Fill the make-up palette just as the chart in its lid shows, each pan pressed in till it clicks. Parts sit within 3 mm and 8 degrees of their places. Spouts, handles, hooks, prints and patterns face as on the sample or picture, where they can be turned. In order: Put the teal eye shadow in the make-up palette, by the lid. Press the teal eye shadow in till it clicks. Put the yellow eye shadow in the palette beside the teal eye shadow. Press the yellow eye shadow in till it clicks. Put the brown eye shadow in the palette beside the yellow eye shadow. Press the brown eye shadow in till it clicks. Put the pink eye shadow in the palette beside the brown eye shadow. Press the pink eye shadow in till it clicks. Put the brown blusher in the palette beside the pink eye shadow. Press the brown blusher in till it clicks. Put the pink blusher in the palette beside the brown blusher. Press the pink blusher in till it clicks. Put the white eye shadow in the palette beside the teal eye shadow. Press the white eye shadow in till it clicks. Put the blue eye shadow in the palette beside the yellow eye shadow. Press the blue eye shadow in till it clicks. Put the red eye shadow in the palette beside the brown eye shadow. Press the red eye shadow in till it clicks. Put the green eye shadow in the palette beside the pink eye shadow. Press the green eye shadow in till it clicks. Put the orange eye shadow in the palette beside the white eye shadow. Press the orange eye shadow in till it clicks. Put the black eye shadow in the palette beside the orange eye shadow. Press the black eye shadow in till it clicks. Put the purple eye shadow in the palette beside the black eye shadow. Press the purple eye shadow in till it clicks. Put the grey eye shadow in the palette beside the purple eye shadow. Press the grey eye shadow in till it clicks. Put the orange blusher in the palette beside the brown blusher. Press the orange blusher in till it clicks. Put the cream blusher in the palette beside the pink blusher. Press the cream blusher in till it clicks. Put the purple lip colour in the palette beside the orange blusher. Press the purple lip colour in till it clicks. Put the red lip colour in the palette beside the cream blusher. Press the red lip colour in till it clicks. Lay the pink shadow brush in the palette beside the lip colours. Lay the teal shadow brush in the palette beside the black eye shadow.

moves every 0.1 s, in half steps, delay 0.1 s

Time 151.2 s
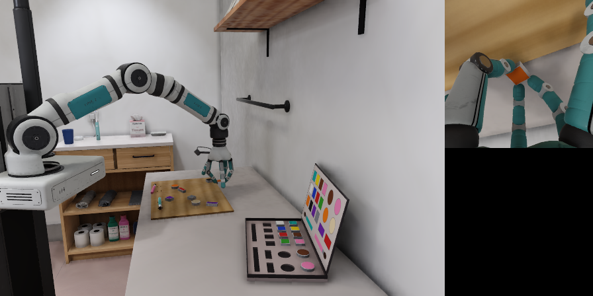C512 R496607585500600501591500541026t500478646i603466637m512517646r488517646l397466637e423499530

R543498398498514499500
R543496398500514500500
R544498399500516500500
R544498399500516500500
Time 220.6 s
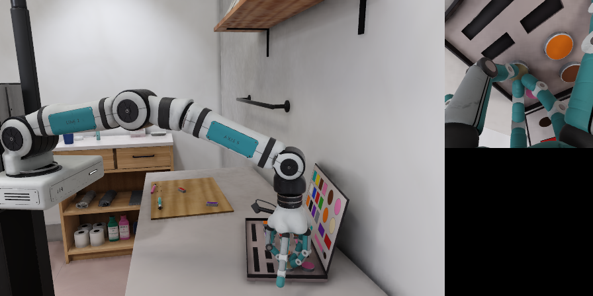C512 R539614436502600500600498494009t500486645i607465634m507509645r492509645l396466637e445520459

R496554500
R496542500
R496528500501498503500
R495504502
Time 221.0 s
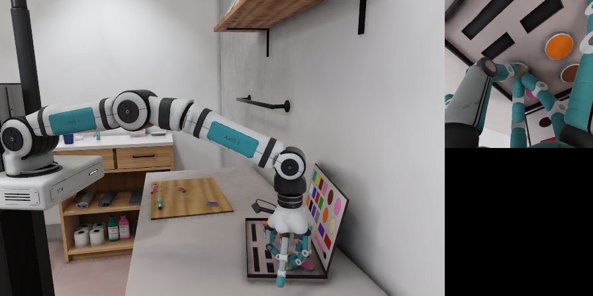C512 R539614436501600500600499494009t500486645i604466636m507509645r492509645l396466637e445521459

R494480503
R491462513500492500500t500498500i502500499m501502500r499502500
R484454525501482498500t500494501i506498496m504506501r497505501l493498494
R472470546501474498500t500492501i508498494m506508501r495508501l495498495
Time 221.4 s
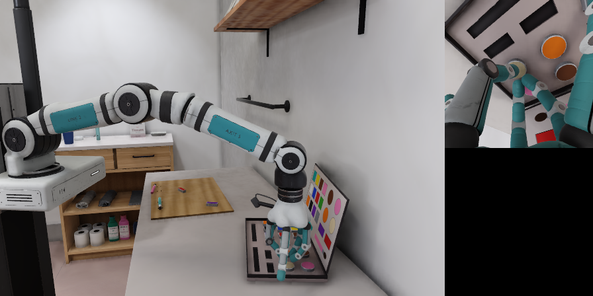C512 R539611437500600500600500497009t500487645i604466636m507510646r492510646l396466637e444516460

R463488567500470500500t500493501i506498494
R456498583500468500500l496498497
R453500593500468500500l497499497
R450498598500468500500i504499496l496499497
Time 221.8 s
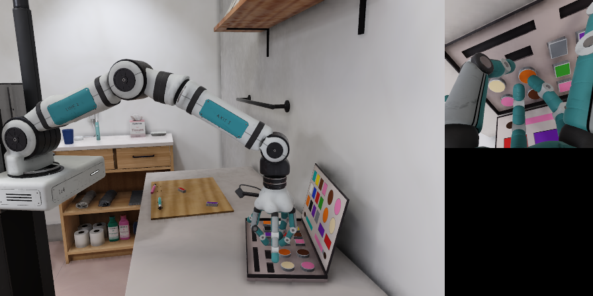C512 R531607453500600500598499521027t500478646i610465632m513517647r487517647l392465634e440501466

R448498599500466500500i504499496l495499496
R449498597500466500500
R449498595502468501500i504498496
R451498596502468501500
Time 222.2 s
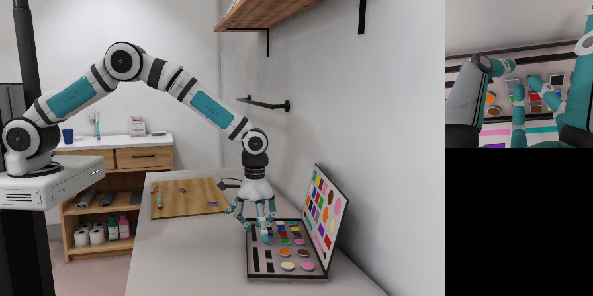C512 R520607475501600500589499545028t500478646i610465632m513518647r487518647l388464630e435490477

R450498598500468500500
R449498597500468500500i502499498
R449498597502468501500i501500499
R449498595502468501500
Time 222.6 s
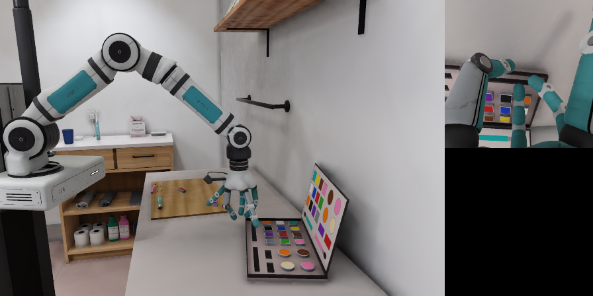C512 R510607497501600500576499565028t500478646i613463629m513518647r487518647l388464630e429483487

R449498595500468500500
R451498596500468500500
R451498596502468501500
R450498594502468501500
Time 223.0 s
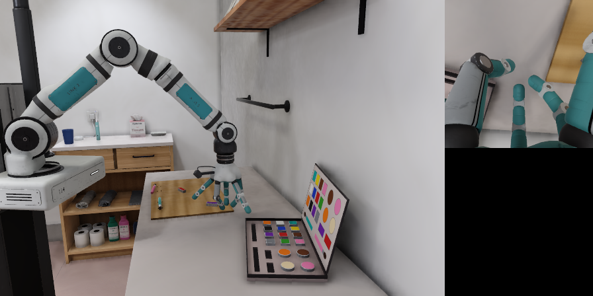C512 R500607518501600500558500582028t500478646i613463629m513518647r487518647l388464630e424479497

R452498590502468501500
R458498580500468500500
R465500567500468500500
R472500551502472501500
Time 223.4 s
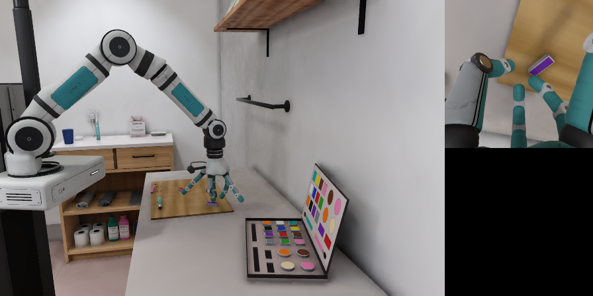C512 R491607537501600500536500593028t500478646i613463629m513518647r487518647l388464630e420478505

R481500535502478501500
R488500518500488500500
R494500506500494500500
R497500501
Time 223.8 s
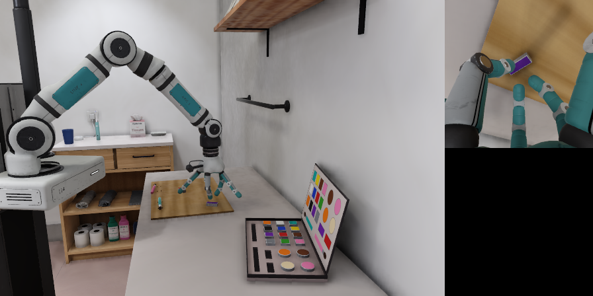C512 R487608544500600500523500597028t500478646i613463629m513518647r487518647l388464630e419478509

R498498499
hold
hold
R499514497
R499530497
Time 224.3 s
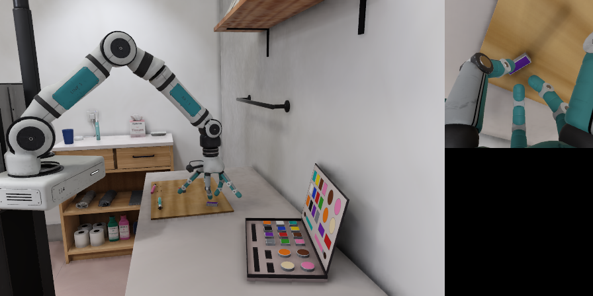C512 R487608545500600500522500598028t500478646i613463629m513518647r487518647l388464630e419478510

R498532499
R498522499t500502500m498498500r501498500
R498514499t500505500m497496500r503495500
R499508497m497496500
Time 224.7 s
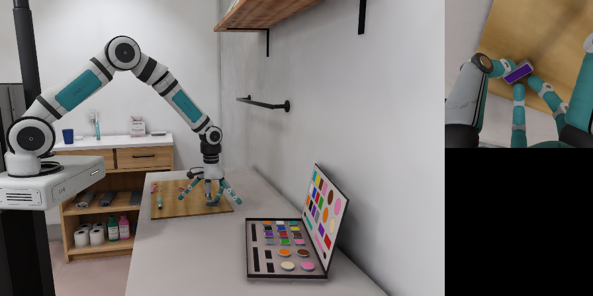C512 R487615545500600500522500598026t500479647i613463629m512517647r487517647l388464630e421481511

Rt500505500m496495500r504495500
Rt500505500m497496499r503496499
R496498498t500502499i499500501m498498499r502498499
Rt500502498i496501504m499498498r502498498l501500501
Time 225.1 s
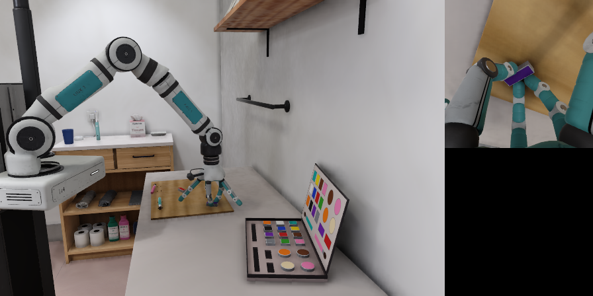C512 R488616544500600500522500598016t500484647i613463629m509513647r491513647l388464630e422482511

Ri495502504l502500502
Rt500503499m499497499r502497499l503501502
R498492499i497501502r501497499l503501502
R498482499i496501503m498498499l502501502
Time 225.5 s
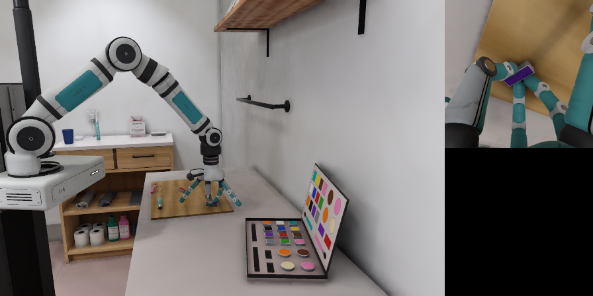C512 R487616544500600500522500598016t500483647i608465633m510512647r491513647l391465633e422482511

R501472494500506500500l504501503
R503464486500512500500
R512466470500520500500i498501502m499498499l502500502
R521474450500530500500l502500501
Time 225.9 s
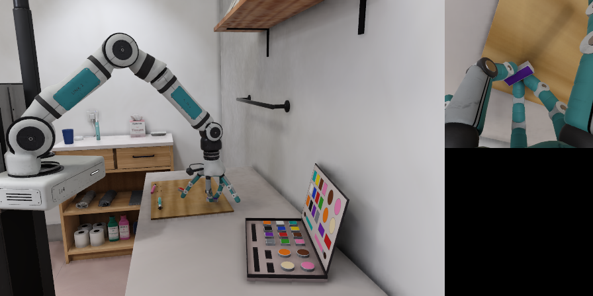C512 R488610543500600500528500596015t500483647i605466636m509513647r491512647l395466636e420479510

R530486430500534500500
R538494416500536500500
R542498407500536500500
R542500404500536500500
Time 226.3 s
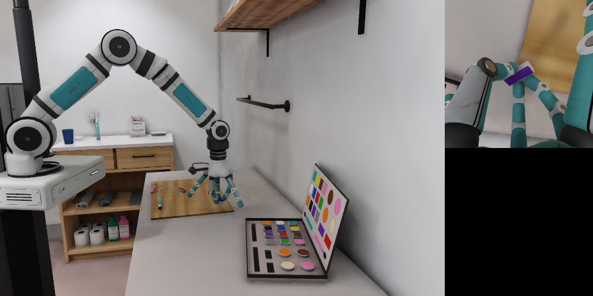C512 R496607527500600500552500586015t500483647i604466637m509512647r491512647l397466637e422478503

R542498404500536500500
R542498404500536500500
R542498404498536499500
R542498404499536497500
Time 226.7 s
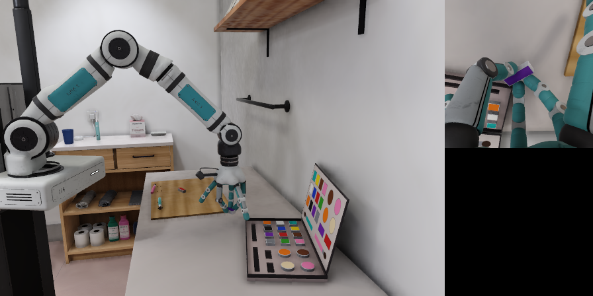C512 R505608506499600501573500568015t500483647i604466637m509512647r491512647l397466637e426480493

R542498404501536498500
R543498405500536500500t500504498m500498500
R543498405498536499500
R542498404498536499500
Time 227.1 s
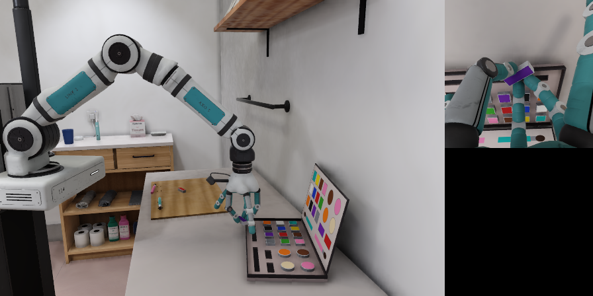C512 R514608485500600501589500546016t500483647i604466637m509513647r491512647l397466637e431484484

R541500406500536500500
R541502409500536500500
R538504416498536499500
R532508426498534499500
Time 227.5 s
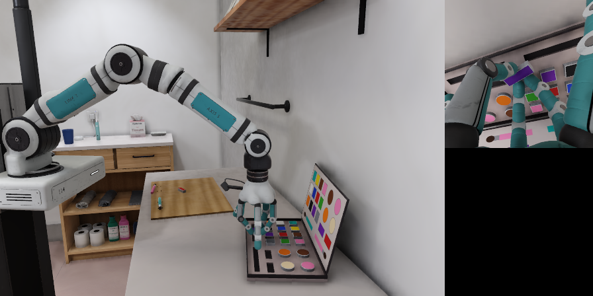C512 R523608465500600501598500520016t500484647i604466637m510513647r491512647l397466637e436491474

R524512440500532500500
R517516457501528498500
R510514474499520497500
R505508487498510499500
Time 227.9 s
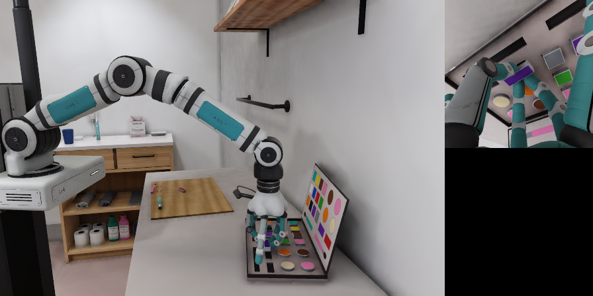C512 R528611453500600501600500497016t500484647i604466637m510513647r491512647l397466637e439499468

R501504494
hold
hold
hold
R498502499500502500500
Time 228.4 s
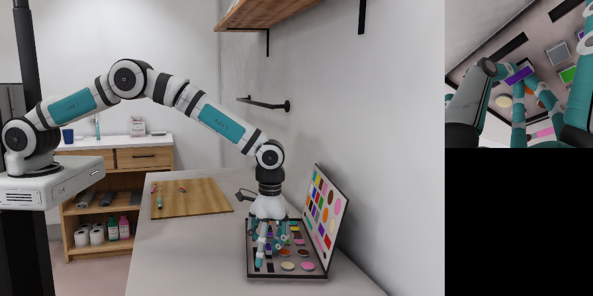C512 R529612452500600500600500495016t500484647i604466637m510513647r491512647l397466637e440501467

R499506497
R499508497500502500500
R498508499m499497498r500497499
R497508501
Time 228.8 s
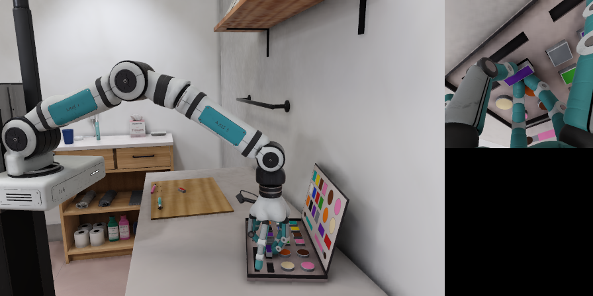C512 R529614452500600500600500493016t500484647i604466637m510513647r491512647l397466637e441502467

R497506501
hold
hold
hold
R496498498t500502499m500499499r500499499
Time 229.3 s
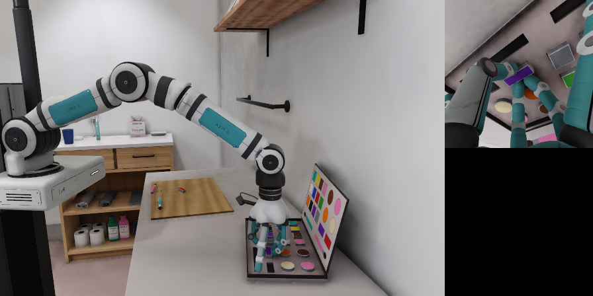C512 R529615452500600500600500493015t500484647i604466637m509512647r490512647l397466637e441503467

R496500498t500499500m500499500r501500500
Rm500501500r500501500
Rt500499500m501501500r499501500
Rt500499500
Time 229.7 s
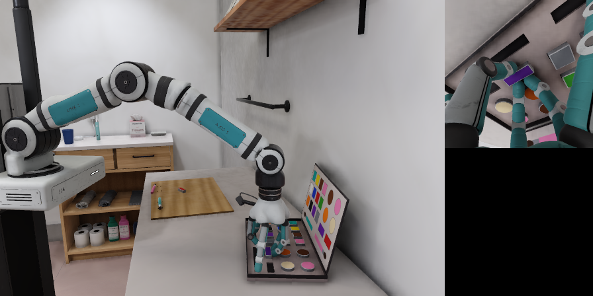C512 R529616452500600500600500493017t500482647i604466637m509513647r490513647l397466637e441503467

Rm501501500r498502500
Rt500495500m503504500r496504500
Rt500494500r496505500
hold
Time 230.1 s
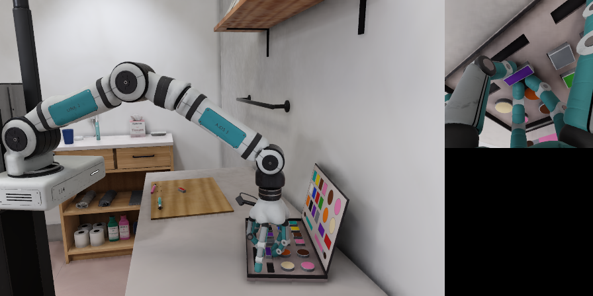C512 R529616452500600500600500493020t500481647i604466637m510514647r489514647l397466637e441503467

R498496499t500501500i509497492m499498500r502499500l490497492
R498486499t500505500m497496500r503497500
R498474499
R498476499t500505500m497496500r503496500
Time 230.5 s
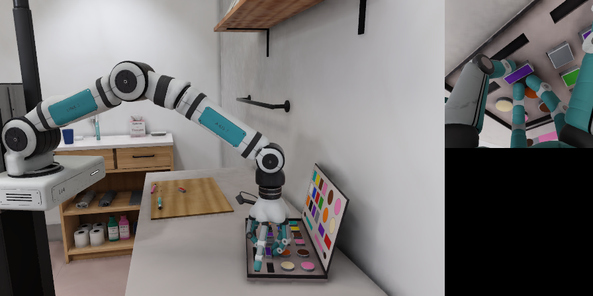C512 R529614452500600500600500493021t500480647i611464631m510514647r489515647l389463630e441502467

R498486499t500505500m497496500r503496500
Rt500505500m497496500r503496500
R498498499501498498500t500505500m497496500r503496500
R496504500t500501499m499499499r501499499
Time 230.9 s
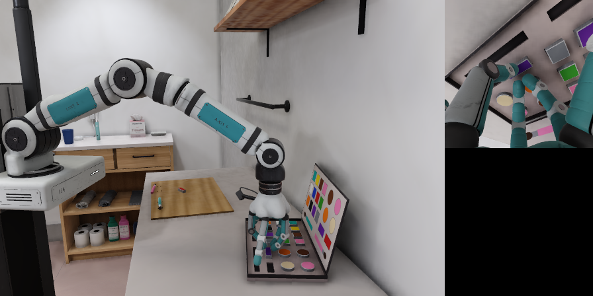C512 R529612452500600500600500494010t500486647i613464629m507510647r492511647l387463629e440501467

R496506498t500503498i497501503m498497498r502497498l503501503
R498510499t500501500i500500501m499499500r502499500l500501500
R498512499t500501500m499499500r501499500
R498522499t500501500i497501503m498499499r502499499l501501501
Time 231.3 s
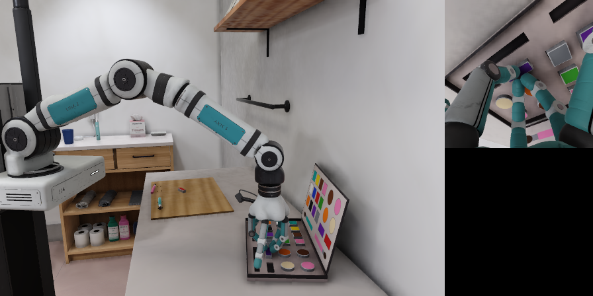C512 R529614452501600500600500494006t500489646i613464630m507508646r493509646l388464630e440501467

R496534500t500502499i497501503m498499499r502499499l501500501
R493544501i497501502l501500501
R493552501i498500501
R491556500i499500501l501500501
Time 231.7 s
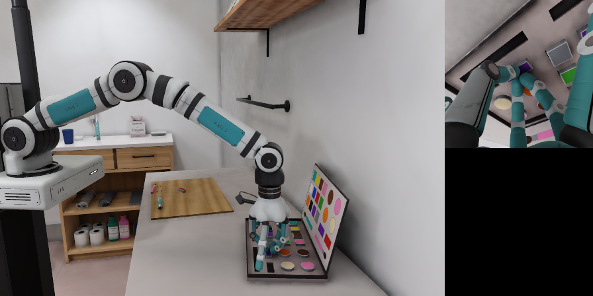C512 R530614452502600500600498494004t500488646i608465633m507506645r493507645l391465633e441503467

Ri496501503
hold
Ri498501502
R491552500i498501501
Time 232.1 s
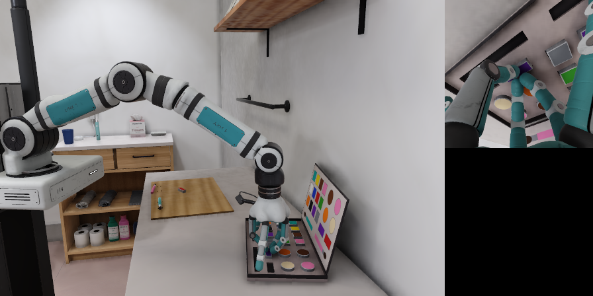C512 R530614452502600500600498494004t500488646i605466636m507506645r493507645l392465634e441503467

R491542500
R491526500i499500500
R491504500i500499500
R490480501t500502499i501500500
R487462511499496502500t500499500i502500499m500503501r500503501l499500499
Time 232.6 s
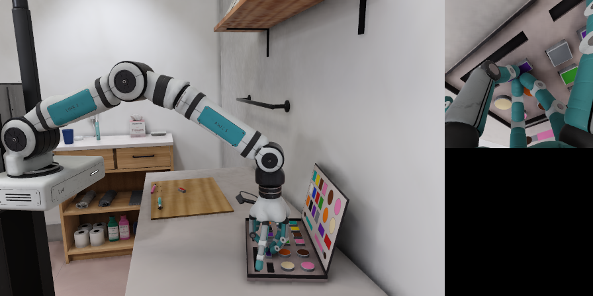C512 R529614452501600500600499494004t500489646i604466636m506506645r493507645l392465634e441502467

R482456524500492500500t500492501i506499496m504507501r497507501l497499497
R470472545500490500500t500489502i508497493m506511501r495510501
R460490565500488500500t500490501
R451496580500486500500r496505500
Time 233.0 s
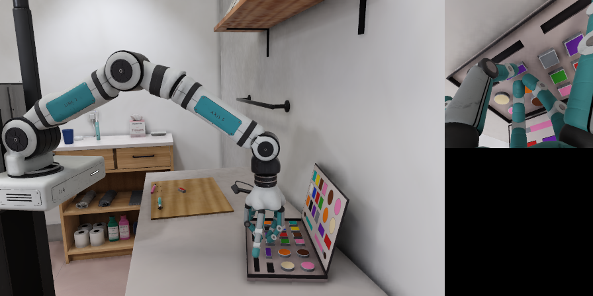C512 R526608458500600500600500499015t500483646i609465633m509512646r491513646l392465634e437495470

R446498589500486500500t500498500m502503500
R444498593500488500500r499501500
R444498593502488501500
R444498593502486501500
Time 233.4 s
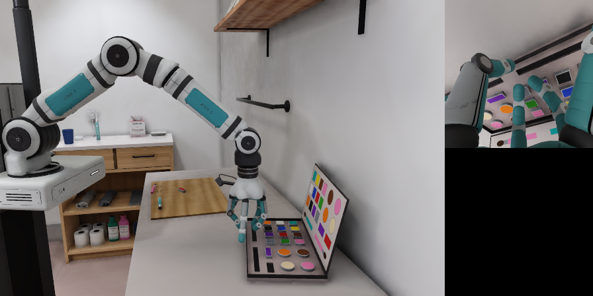C512 R515607477500600499600500509028t500478647i612463629m513518647r487518646l392465634e432485479

R444498593502486501500
R442498592500488500500
R443498590500488500500
R445498591502486501500
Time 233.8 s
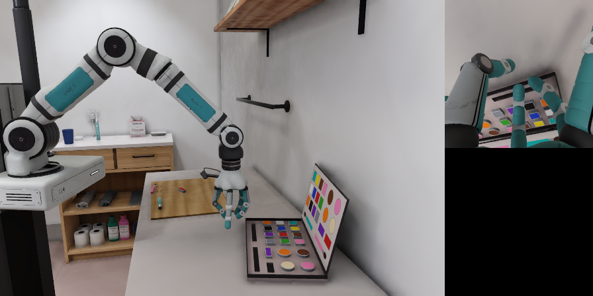C512 R504607497500600500598500519028t500478647i613463629m513518647r487518647l392465634e426479488

R444498593502486501500
R444500593502488501500
R444498593502488501500
R445498591500486500500
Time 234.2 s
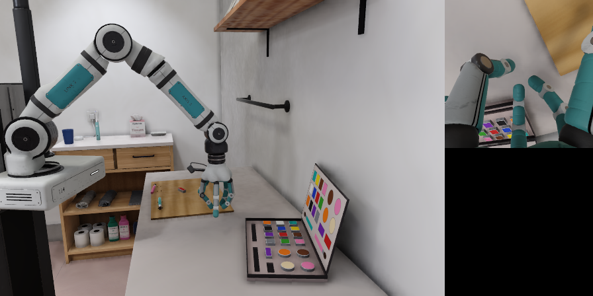C512 R492607518500600500596500529028t500478647i613463629m513518647r487518647l392465634e420475497

R444498593500486500500
R442498592502486501500
R445498591503486499500
R445498591503488499500
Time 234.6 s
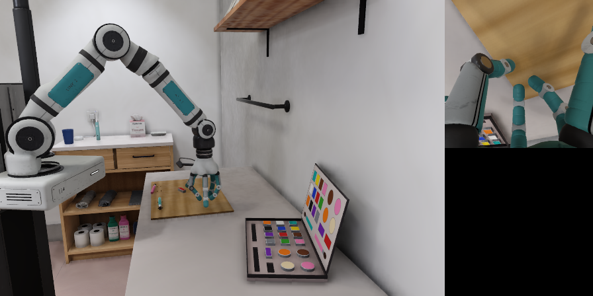C512 R480607539500600500592500538028t500478647i613463629m513518647r487518647l392465634e415473507

R444498593502488501500
R444498593500486500500
R445498591500486500500
R446498589502488501500
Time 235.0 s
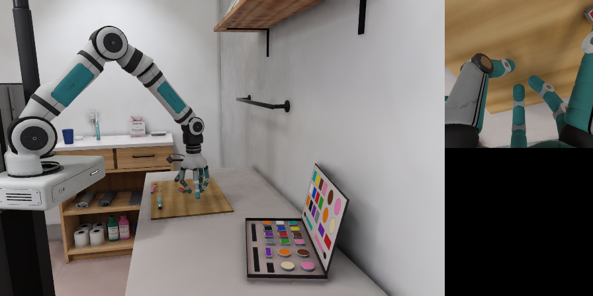C512 R469607560501600500588500547028t500478647i613463629m513518647r487518647l392465634e409474516

R446498585502488501500
R453500577502486501500
R460500565502486501500
R471500548500488500500
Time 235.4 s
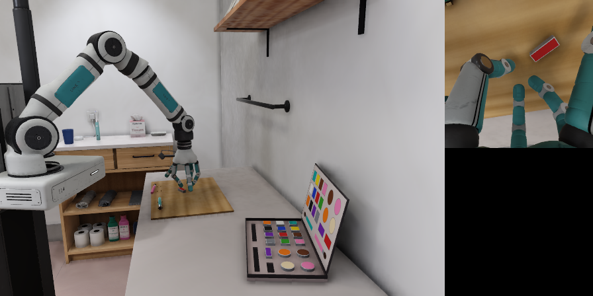C512 R458607579500600500583500556028t500478647i613463629m513518647r487518647l392465634e405476525

R478500531500492500500
R489500517502496501500
R494500506502498501500
hold
